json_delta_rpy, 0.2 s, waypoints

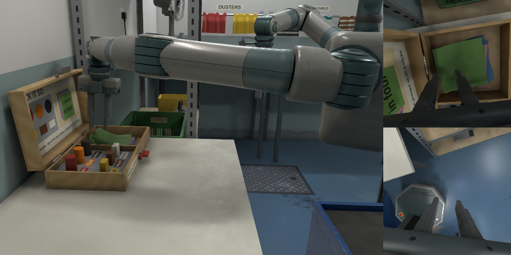R 395 -246 158, 0 0 -100, 0 -100 0, 40. L 815 218 86, 8 4 -100, -90 -44 -9, 38. Base. Camera 47 1009 426, 44 -84 -31, -88 -47 1

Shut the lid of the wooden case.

{"right": {"position": {"x": -0.3, "y": 1.2, "z": 0.4}}, "left": {"position": {"x": -40.6, "y": -16.6, "z": 50.7}, "rotation": {"roll": -3.0, "pitch": -0.4, "yaw": 9.4}, "grip": 0.36}, "base": {"forward": 0.1, "left": 0.0, "turn_left": 0.0}}
